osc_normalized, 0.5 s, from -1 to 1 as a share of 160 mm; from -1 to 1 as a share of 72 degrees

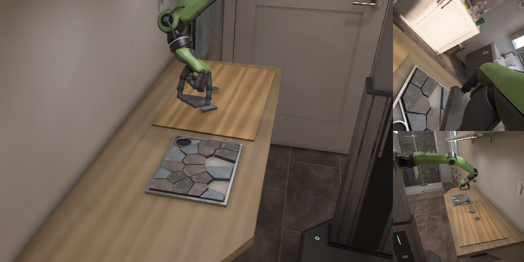R 250 -633 171, 40 -7 -91, 20 98 1, 51, tips 15 5 125, 15 97 126, 7 45 64, -10 42 56. Base. Camera 1288 -313 732, -81 -24 -53, -29 96 1

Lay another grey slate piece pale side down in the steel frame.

[0.113, -0.013, -0.155, -0.012, -0.006, -0.160, 0.26, 0.000, 0.000, 0.000, 0.000, 0.000, 0.000, 0.000, 0.000, 0.000, 0.000, 0.000, 0.000, 0.000, 0.000, -0.001]
